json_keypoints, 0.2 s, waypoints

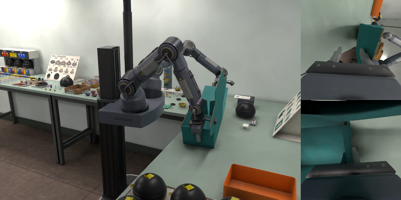R 439 -170 835, 4 32 -95, -8 -94 -32, 9. L 479 303 940, -7 -84 -53, -4 -53 85, 56. Base. Camera 600 -1501 1475, -30 91 -30, 95 31 -1
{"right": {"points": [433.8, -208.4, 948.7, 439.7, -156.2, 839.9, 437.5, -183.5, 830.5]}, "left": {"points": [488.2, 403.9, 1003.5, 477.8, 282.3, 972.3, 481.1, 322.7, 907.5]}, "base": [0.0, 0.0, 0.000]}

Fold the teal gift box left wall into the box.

{"right": {"points": [434.4, -208.4, 947.8, 439.8, -157.4, 838.6, 437.6, -182.5, 830.0]}, "left": {"points": [484.6, 369.0, 993.7, 473.4, 236.3, 986.3, 478.1, 292.6, 884.5]}, "base": [-0.1, 0.1, 0.000]}
